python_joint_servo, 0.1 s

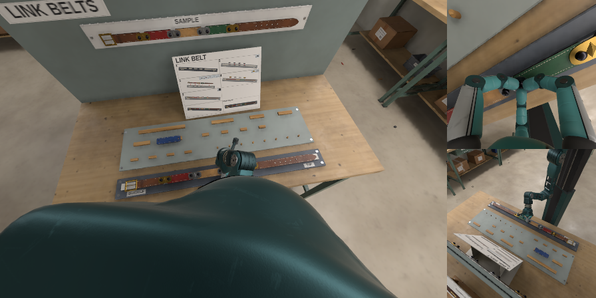R joints -8 -8 127 30 -90 137, 348 90 23, 1 0 -100, -53 -85 0, 8, tips 0 -14 136, 10 6 136, -9 5 135. Torso joints 725. Base. Head 19 62. Camera 90 20 743, 44 15 -89, 33 -95 0
arm.servo_j([-0.133, -0.145, 2.216, 0.518, -1.575, 2.393])
arm.gripper.move(0.008)
arm.move_thumb(0.000, -0.014, 0.136)
arm.move_index(0.010, 0.006, 0.136)
arm.move_middle(-0.009, 0.005, 0.135)
torso.move(0.725)
base.move(0.000, 0.000, 0.000)
head.move(0.332, 1.089)

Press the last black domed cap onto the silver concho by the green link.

arm.servo_j([-0.137, -0.142, 2.221, 0.516, -1.584, 2.401])
arm.gripper.move(0.011)
arm.move_thumb(0.000, -0.015, 0.136)
arm.move_index(0.011, 0.006, 0.136)
arm.move_middle(-0.010, 0.006, 0.135)
head.move(0.329, 1.089)
